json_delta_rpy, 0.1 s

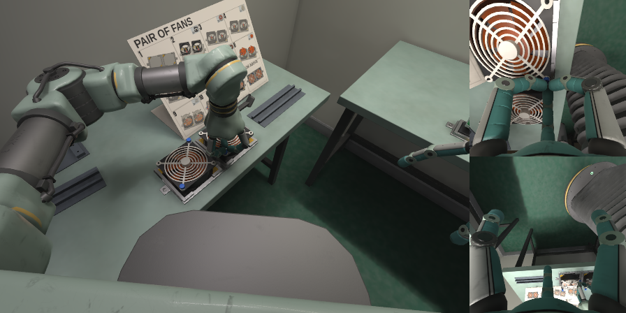R 297 -356 195, 0 0 -100, -24 97 0, 142, tips 0 -82 147, 71 41 147, -71 41 147. L 453 59 64, 0 0 -100, -16 -99 0, 4, tips 0 10 132, 9 -5 132, -9 -5 132. Base. Camera 97 4 543, 57 5 -82, 8 -100 0

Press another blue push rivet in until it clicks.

{"left": {"grip": 0.02, "thumb": {"thumb_x": 0.0, "thumb_y": -2.0, "thumb_z": 0.0}, "index": {"index_x": -1.6, "index_y": 1.0, "index_z": 0.0}, "middle": {"middle_x": 1.5, "middle_y": 1.0, "middle_z": 0.1}}}
